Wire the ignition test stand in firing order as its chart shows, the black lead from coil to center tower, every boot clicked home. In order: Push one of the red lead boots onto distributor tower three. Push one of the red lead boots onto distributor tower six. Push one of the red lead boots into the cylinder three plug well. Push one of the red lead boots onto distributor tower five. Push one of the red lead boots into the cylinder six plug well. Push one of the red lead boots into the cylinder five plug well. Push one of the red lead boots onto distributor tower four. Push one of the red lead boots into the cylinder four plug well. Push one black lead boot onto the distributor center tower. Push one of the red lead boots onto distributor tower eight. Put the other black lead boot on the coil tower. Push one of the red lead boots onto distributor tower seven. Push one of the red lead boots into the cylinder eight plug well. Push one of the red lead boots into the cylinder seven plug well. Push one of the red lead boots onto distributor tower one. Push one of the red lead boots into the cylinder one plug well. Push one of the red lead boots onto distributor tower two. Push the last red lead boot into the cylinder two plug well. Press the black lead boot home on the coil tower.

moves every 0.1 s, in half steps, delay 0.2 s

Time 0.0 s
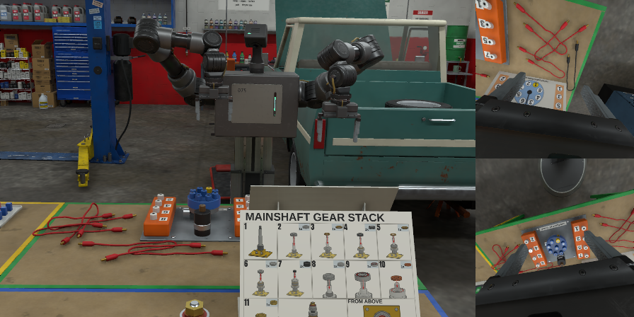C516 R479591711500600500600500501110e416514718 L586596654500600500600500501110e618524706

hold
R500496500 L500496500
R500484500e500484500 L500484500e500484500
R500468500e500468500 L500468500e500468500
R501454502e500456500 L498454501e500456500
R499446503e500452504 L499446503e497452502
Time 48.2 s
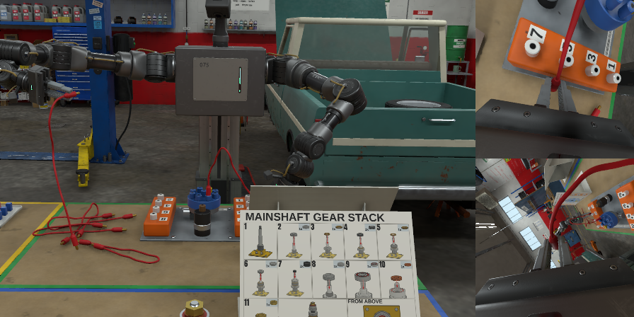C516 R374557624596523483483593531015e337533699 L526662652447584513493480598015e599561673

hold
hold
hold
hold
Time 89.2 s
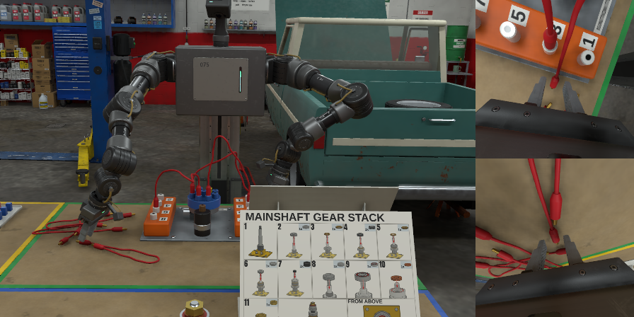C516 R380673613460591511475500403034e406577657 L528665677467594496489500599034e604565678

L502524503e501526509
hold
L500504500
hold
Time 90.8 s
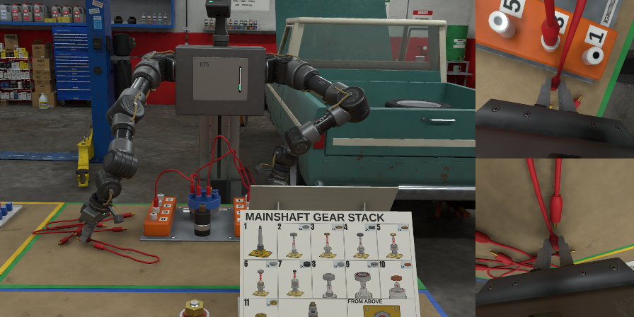C516 R380670613459590511475500403015e404573656 L528666677468595496489500599015e604566678

hold
hold
hold
hold
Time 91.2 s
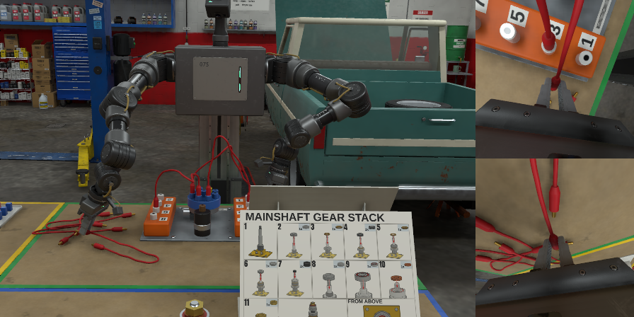C516 R380666613459590511475500403015e402570656 L528662677468595496489500599015e604564678

hold
R498500501
hold
hold
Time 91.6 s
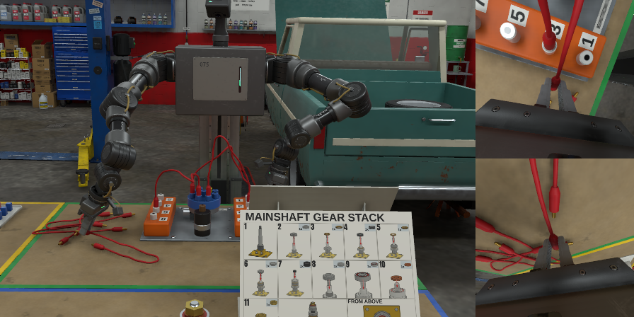C516 R380666613459590511475500403015e402570656 L528662677468595496489500599015e604564678

hold
R498480501 L500496500
R498460501 L500492500
R496436500 L499490498
R495424503499500498500 L498490501
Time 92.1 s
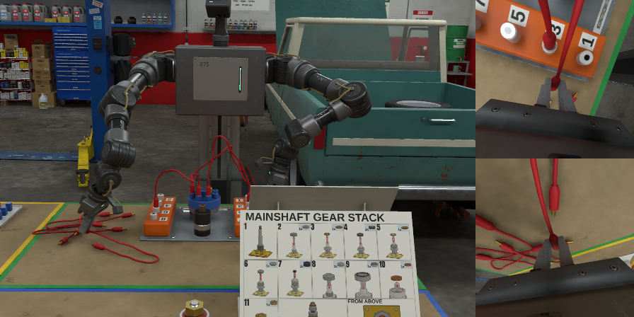C516 R380662613459590511475500403015e399566655 L528662677468595497489500599015e604563678

R493416504497506495500 L498490501
R492416505494512487500e439420512 L499490498498500501500
R487412506488524477500e418414523 L499490498498498504500
R484410508483538466500e397416543 L499490498498496504500
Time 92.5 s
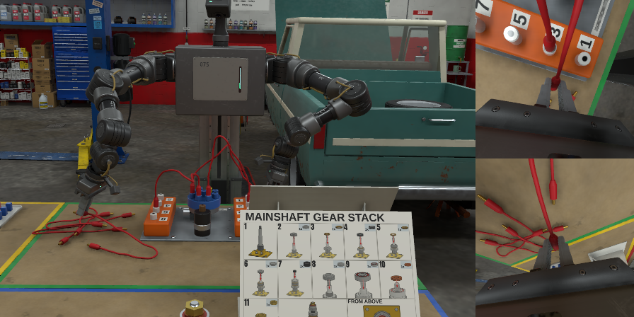C516 R378645614463592509472498404015e387551656 L528660677468595496489500599015e605562678

R483410511482548457500e389430560 L499490498499496506500
R483412511484552451500e395452565 L499490498497494507500
R481414512490552450500e405456571 L500490496495494508500
R481410512493554448500 L499488494494494509500
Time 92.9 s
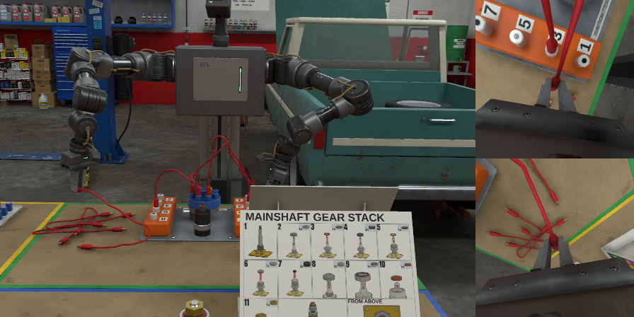C516 R375627616493600504443499418015e365536668 L528658676464593494486501599015e608562680

R481414514498554447500 L501492494495492510500
R481412514503552448500e443484559 L499488494496490512500
R480414517507550446500e456482551 L499490494494490513500
R480414517511548446500e463482547 L499490494494490513500
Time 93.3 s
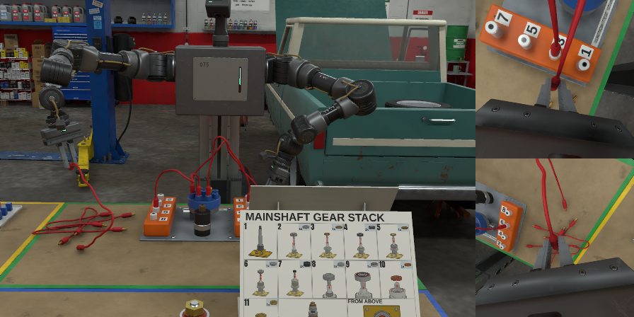C516 R371608619530595498420524446015e350530682 L528655675458590488480504598015e613563685

R479414520516546446500e472484539 L499488491494490513500
R482414523520542445500e478486533 L498488489493490516500
R484416527524540445500e481486530 L500488488493490516500
R486418530526536444500e479490534 L501488490493490516500
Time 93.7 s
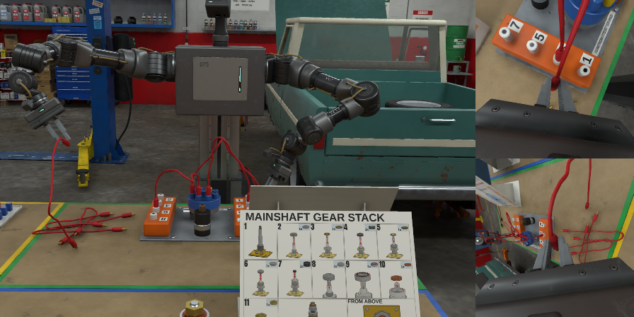C516 R367589623564577491424561479015e343527691 L527653673450585480472506596015e618565691

R491424534530532442500e474502537 L498488489493490516500
R495436538532528442500e468518543 L495488489495490515500
R503450538532522445500e463536554 L496488486495490515500
R509462537530518450500e460552558 L499488487495490515500
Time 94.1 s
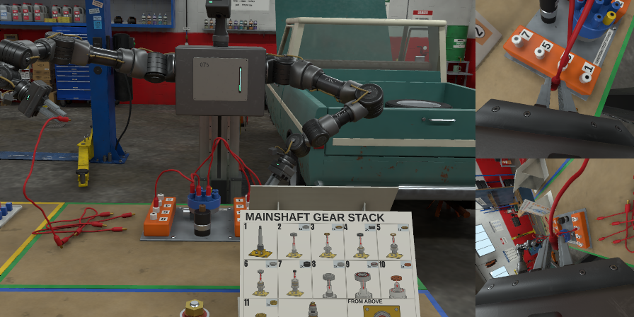C516 R364573630587547485454588511015e338527699 L527650671443578473464506593015e623568698

R518476536523512465500e465562550 L497490488495492515500
R525486536512506478500e472562553 L497490488495492515500
R529496539503500489500e471556563 L498492489497492514500
R530506538494498499500e472544572 L499492491497494511500
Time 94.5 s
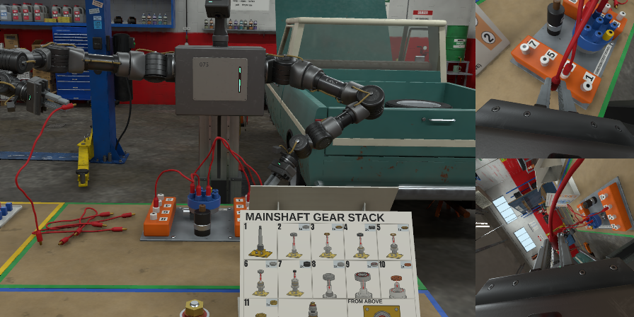C516 R368567638595525483481593530015e330539710 L526648668437570467458505591015e625570703

R532512537489498505500e475532577 L499494494496496509500
R534514540484498505500e481516580 L497494492496496509500
R548528550470496509500 L496492490496494509500
R562548562453492515500 L496490486497494511500
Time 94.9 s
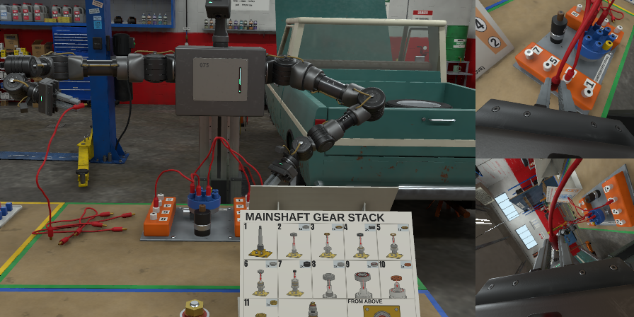C516 R374569646595524483480595524015e325546726 L525647666433565463454503589015e626572705

R575560571439488519500 L497492488496494512500
R579570571434486522500 L497490488496494512500
R579576566434484522500 L496492486497494511500
R579580562435482524500 L495492484498496508500
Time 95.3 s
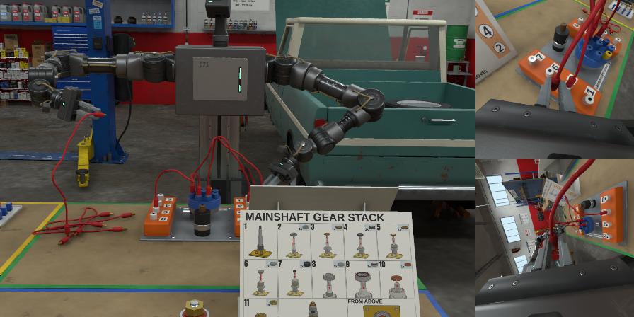C516 R389581660593530480467593484015e323543743 L525645663430558458450502587015e627574707

R578584557433482525500 L493492485500496507500
R580586554433480525500 L493492485500496507500
R583584550436480526500 L493494488
R588582547437480527500 L494496490499500503500
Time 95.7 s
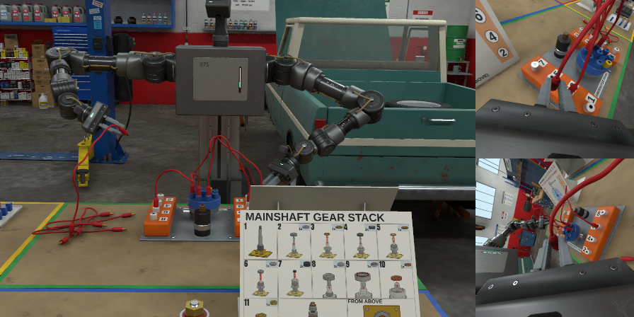C516 R406599672591535476458567439015e323542745 L523643660428554456447499585015e626575707

R591580540437478527500 L494496487
R592578535440476528500 L492496484
R597574527448480526500 L488496484
R603570521459484521500e525588416 L486498485
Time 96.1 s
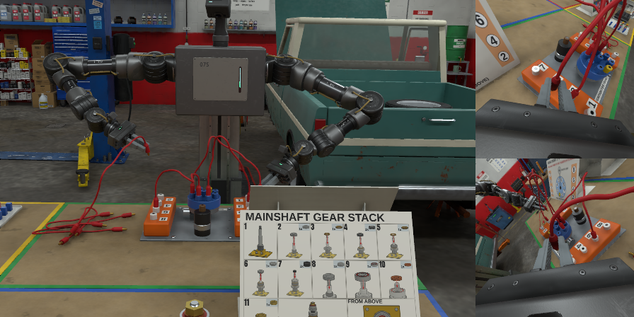C516 R425616681587541473461524411015e324552734 L522642657428553456447499585015e625575705

R608560511475492513500e542600408 L487498487
R613552500488500507500e556610409 L490500487
R619538487495516503500e571624418 L491502489
R620526473498534501500 L490502492
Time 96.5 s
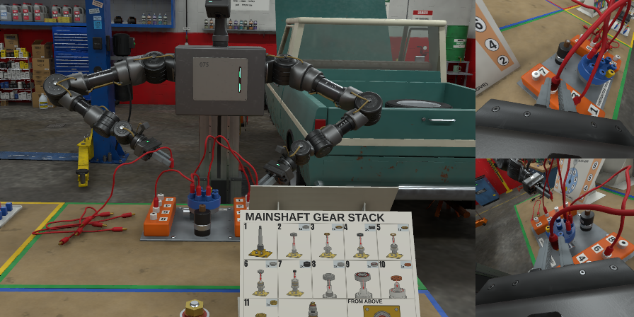C516 R448629683585544470466500406015e333573716 L519642654428553456447499585015e623576702

R611514459500544500500 L491500494
R597508451500548500500 L492500495
R576506448500542500500 L491502496
R557506448500528500500 L491502496
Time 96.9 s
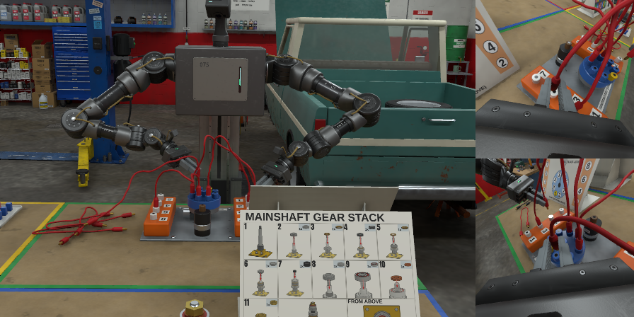C516 R472633675573544448442500419015e355605707 L517643652428553456447499585015e621577700

R538504451500514500500 L492502495
R523504457 L494502494e495498492
R511502472 Le496498493
R504500488 L497500499
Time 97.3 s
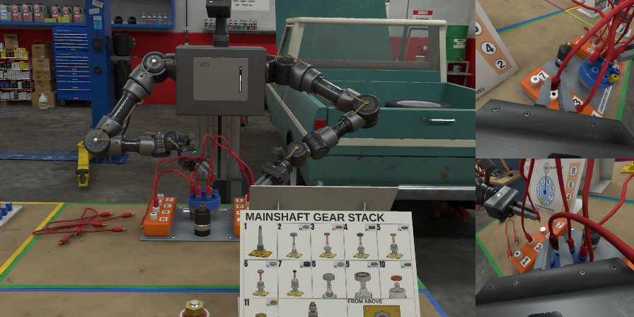C516 R481634665565544439432500427015e370615704 L515643652428553456447499585015e620577699

hold
hold
hold
hold
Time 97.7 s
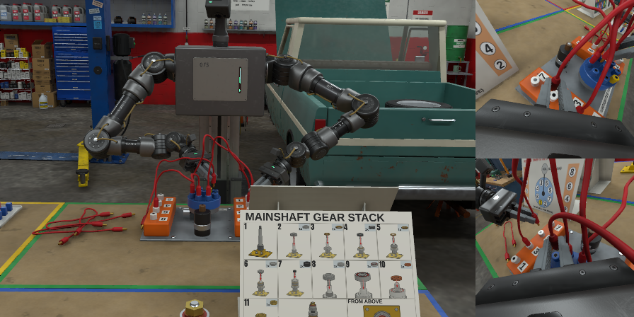C516 R482634664565544439432500427015e370614702 L515643652428553456447499585015e620577698

hold
hold
hold
hold
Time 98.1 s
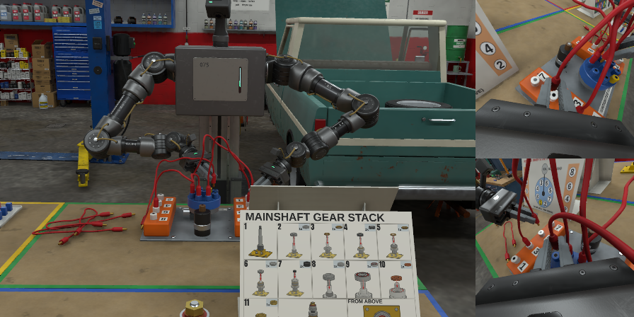C516 R481634663566544439432500427015e370614702 L515643651428553456447499585015e620577698

hold
hold
hold
R505514508 L496514509
R511526514 L493526516
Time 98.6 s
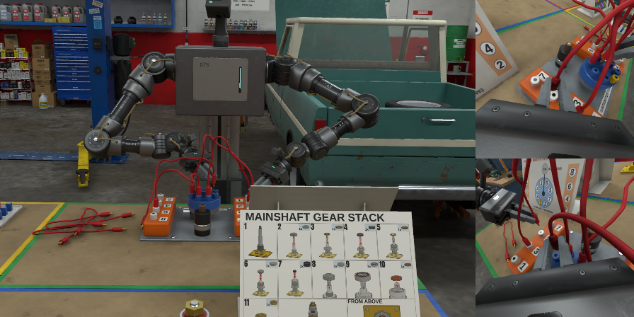C516 R481634663566544439432500427015e370614702 L515643651428553456447499585015e620577698

R509524511e512516516 L494526513498498501500
R505518504e506506506 L498518504
R500514500e501502502 L500514500
R499510498e501500502 L500512500
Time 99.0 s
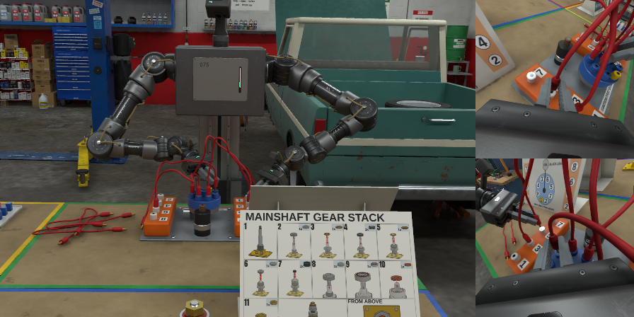C516 R483639666565544439432500427015e372617705 L514648654428552455447499585015e618581699

R499510498e499500503 L500512500
R500512500e502502503 L500512500
R501514502e501502502 L498512501
R501514502500500500500e503502501 L500512500
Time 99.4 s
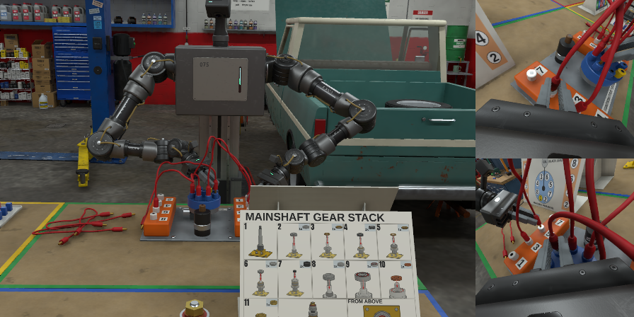C516 R483641665565544439432500427015e372618706 L514651653428552455447499585015e617583699

R503512501 L500510500
hold
hold
hold
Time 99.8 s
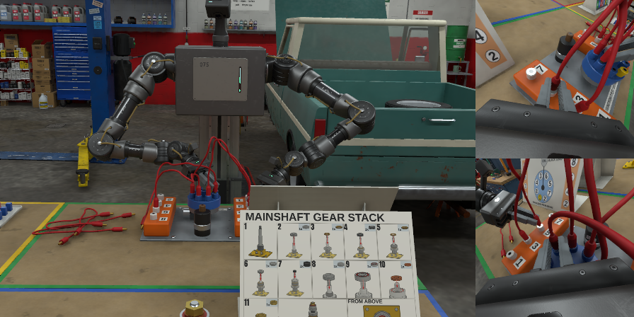C516 R483643665565544438431500427015e372618706 L514652653428552455446499584015e617584699

R500510500 L500508500
R500516500503500501500 L500516500502500499500
R500522500504500502500 L498520501503500498500
R500526500 L498524501504502495500
R502526499 L498524501
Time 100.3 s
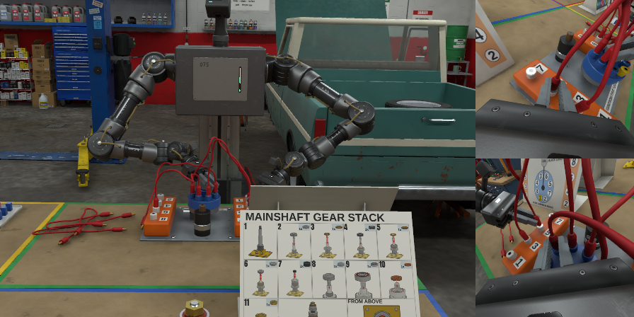C516 R483643665566543438431500427015e372618706 L514653653428552454446499584015e617585699

R500518500505500504500
hold
hold
R500508500 L500504500503500501500
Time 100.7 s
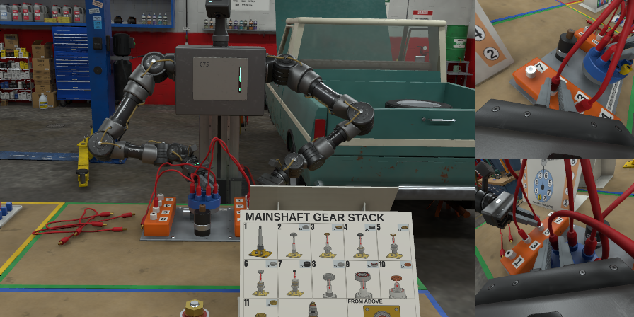C516 R483644665566543438431500427015e372618706 L514654653428552455447500585015e616585699

R500498500502500503500 L501496502
R500496500501500502500 L501494502
hold
R498496501500500500500
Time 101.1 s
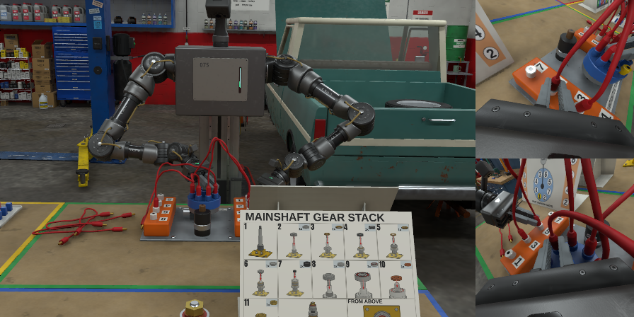C516 R483644665565544438431500427015e372619707 L514654653428553455447499585015e617585699

L501494502498500501500
hold
hold
R498504501 L501502502
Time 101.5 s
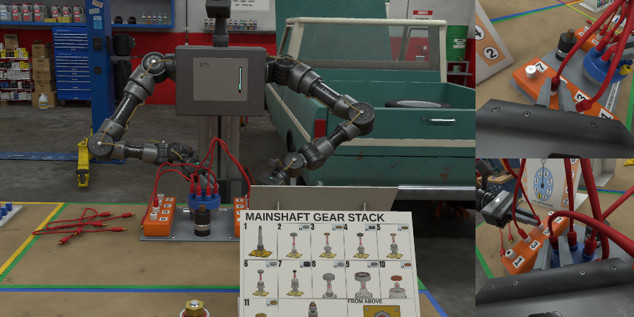C516 R483644665565544439431500427015e372618706 L514654653428553455447499585015e617585699

R499510503 L501508502
R501508502 L501506502
R500502500501500502510 L500502500502500499510
R500502500501498502507 L500500500502500499507
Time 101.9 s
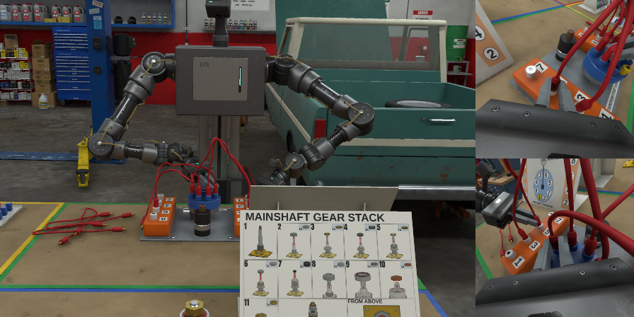C516 R483644665566543438431500428015e372619707 L514654654428551454446500584015e616585700

hold
R499500503501500502500
hold
hold
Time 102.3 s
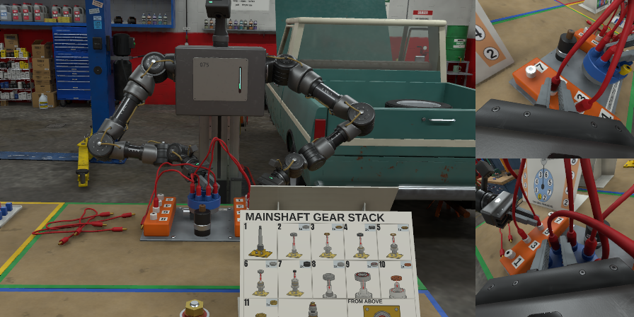C516 R483644665565543438431500427022e372618707 L514654653428552455447499584022e617585700

L500500500
hold
hold
R500500500
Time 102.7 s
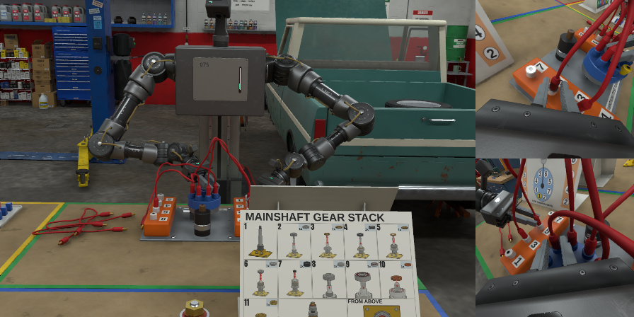C516 R483644665565544438431500427022e372618707 L514654653428552455447499584022e617585700

R501500497 L501500497 B498500500
R501500490 L501500490 B496500500
R500500486 L500500486 B493500500
R500500481 L500498481 B490500500
R501498478 L501498478e492490484 B488500500
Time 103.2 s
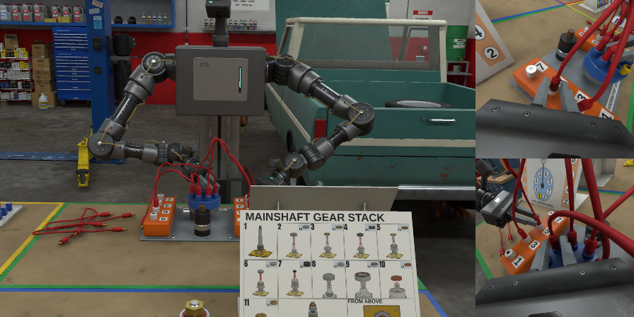C516 R483645665565544438431500427022e372618707 L514654653428552455446499584022e616585701

R501498476 L501500476 B487500500
R501500471 L500500474 B486500500
R501500471 L501500471 B486500500
R500500474 L502500473 B487500499
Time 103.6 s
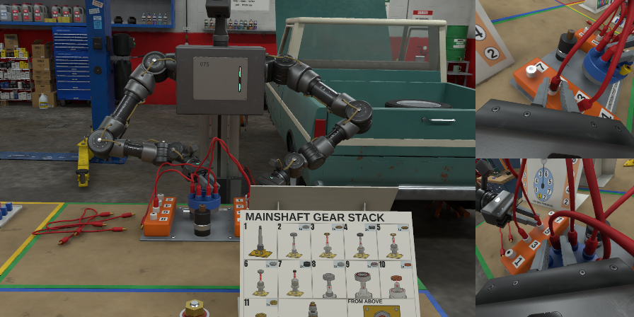C516 R483644665565544438431500427022e372615708 L514654654428552454446499584022e614583703

R500500474 L501500476 B487500500
R501500478e501484478 L501500478 B489500500
R501500483 L501500483 B492500500
R500500488 L500500488 B494500500
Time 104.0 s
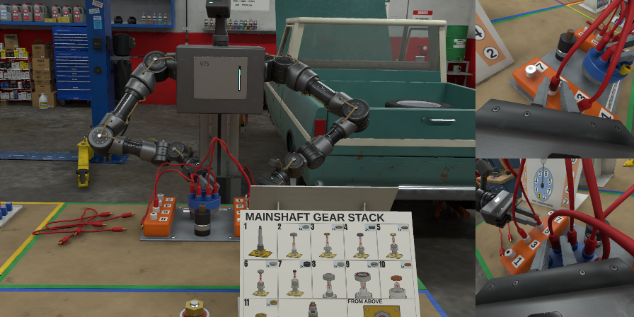C516 R483644665565544438431500427022e372612709 L514654654428552455447499584022e612583707

R500500493 L500500493
hold
hold
hold
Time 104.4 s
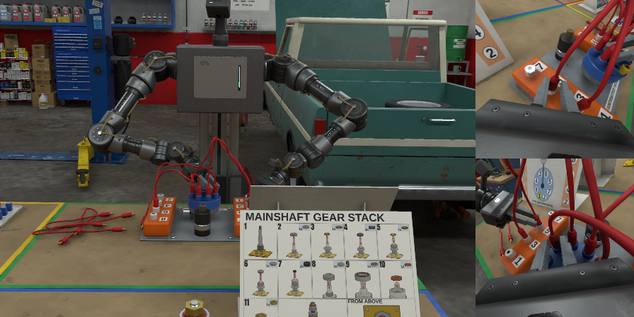C516 R483644665565544438431500427022e372611710 L514654654428552455446499584022e612582708

L500500500
hold
hold
R489490512 L509492506
R476480522500498500500 L520486513
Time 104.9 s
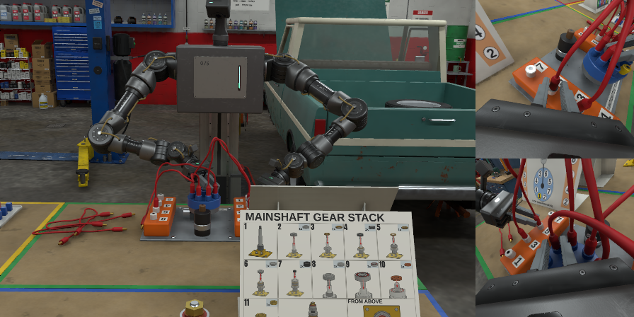C516 R483644665565544438431500427022e372611709 L514654654428552455446499584022e612582708

R463468532500492500500 L530480519
R456454539500484500512 L536480520
R445436544501474502500 L548486520
R436424545501466502500 L561494519504500500512
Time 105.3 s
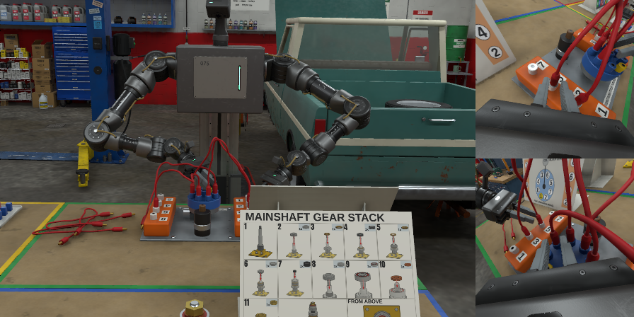C516 R477639671568544441434500424022e362605712 L519651656428552454446500584022e617579712

R427418541500464500500 L574500517514496500500
R422418537502464499500 L582502515525492499500
R413428531502468499500 L587506514537488496500
R405444521502474499500 L587508514546486495500e522446510
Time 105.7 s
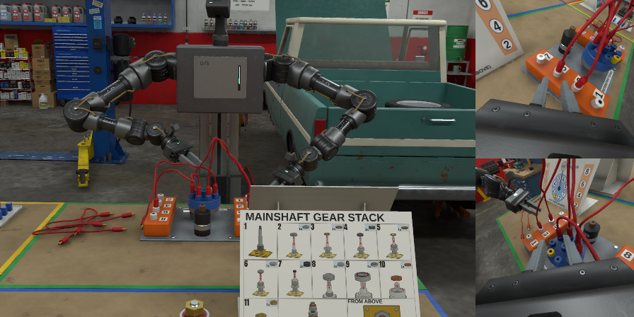C516 R463623679579544458454499411034e342579714 L533650660429555457445494583034e625573720

R398466507500484500500 L587510512551482492500e515448502
R391486492496492500500 L586510510552478489500
R385498475489492502500 L587512512551476487500
R385504463483490506500 L587512512550476485500
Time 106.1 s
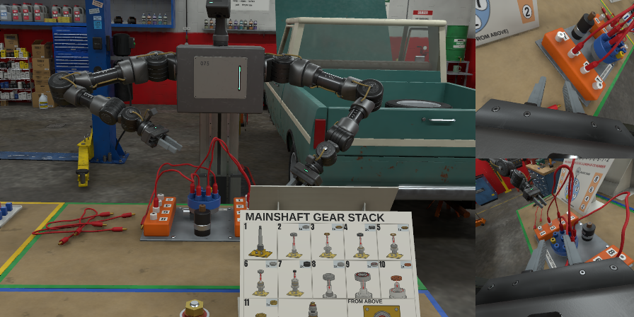C516 R443613683585544470467499405034e328560731 L551651663436571470435470570034e629563722

R389514451476490510500 L589512511549474484500
R397526444472488512500 L589514511549472481500
R414542445472488512500 L586516510546472479500
R431556449471488511500 L586516510545472477500
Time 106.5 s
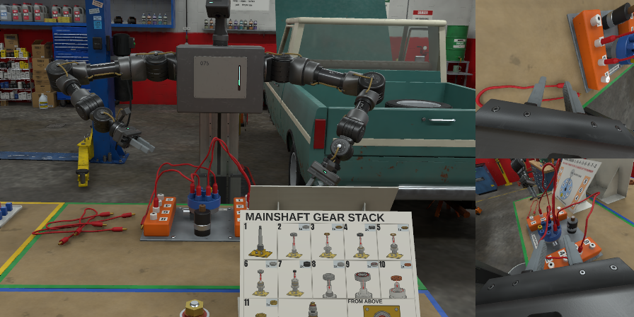C516 R419615675584544470475483405034e325554741 L570654666448584487420457542034e629557720

R456574452471488511500e512526459 L586516510542470474500e475484459
R481588455472488512500 L585516511541468472500e470486455
R506600456471486514500 L581516509538468470500
R521610461471488514500 L575516507535468469500
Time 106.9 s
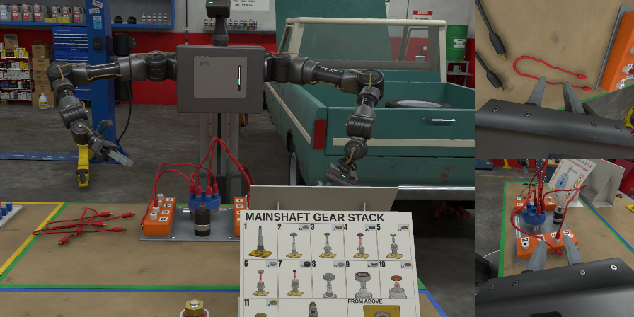C516 R406628664584544468486462409034e328559733 L589657668464593506408463510034e625555713

R529604468471488514500 L566516508534468467500
R528596478472488512500 L556518507529472468500
R522582486479492511500e539546452 L546518506521478473500
R516570492484494508500e535528454 L538520505515484479500
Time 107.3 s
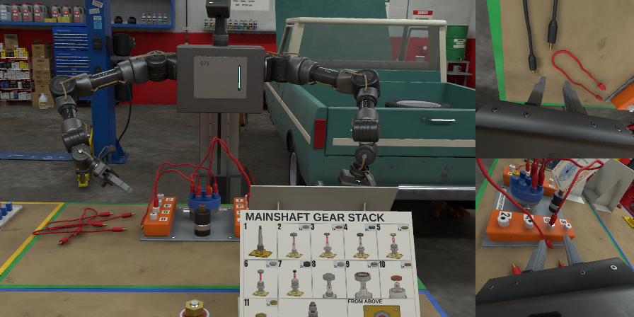C516 R410650656583545467499442418034e336574721 L604660670481595523403485480034e617556703

R510552496e528524466 L525522503
R504540500497500502500 L515522502504498495500
R502522499 L508512502
hold
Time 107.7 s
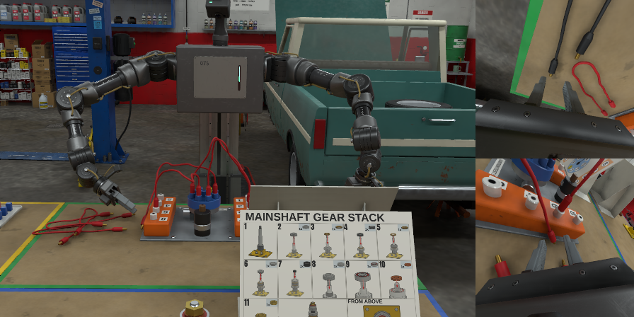C516 R413664654583545466505435425034e342579714 L611664671489595531405499470034e611561698

hold
hold
hold
hold
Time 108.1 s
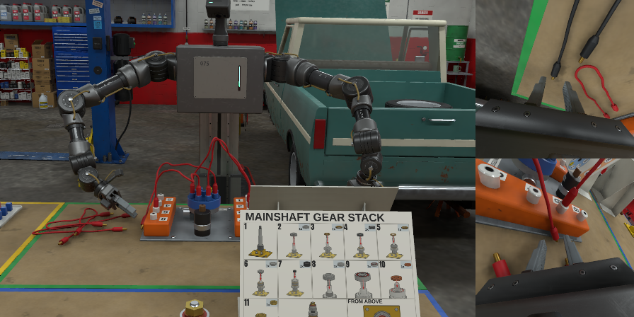C516 R413666654582546466505434425034e342580714 L612665671490594531405500470034e611561698

hold
hold
R504502500500502500493 L502512499499506498500
R511506498498504501500 L503526498497510499500
R515508498498506501500 L503536498
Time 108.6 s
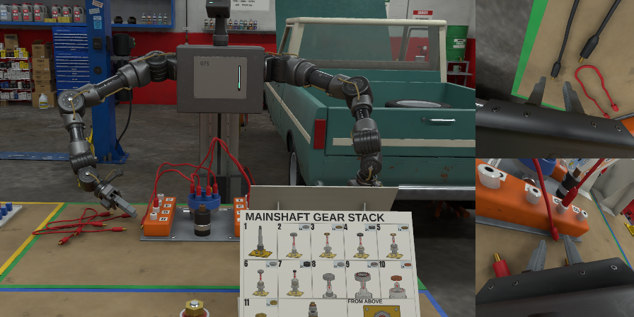C516 R413666654582546465505434425034e342580714 L612666671491595531404500471034e611561698

R516508495498506501500 L502536499500504500500
R522510491 L500532500e483532496
R528514488 L500522500e488526500
R526514489 L500512500
